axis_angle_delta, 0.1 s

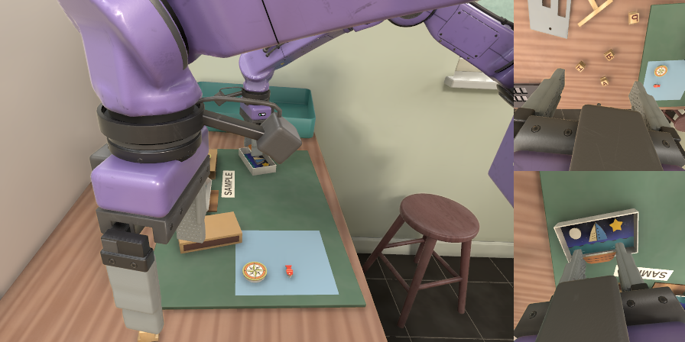R 615 -316 60, 0 0 -100, -52 86 0, 45. L 580 280 231, 0 0 -100, 0 -100 0, 94. Base. Camera 473 488 466, 14 -85 -51, -98 -18 5

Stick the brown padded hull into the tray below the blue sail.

right position: 0.0 0.0 -0.2; rotation: 0.52 0.85 0.09 0.1; gripper: 4.2
left position: 0.0 0.0 0.0
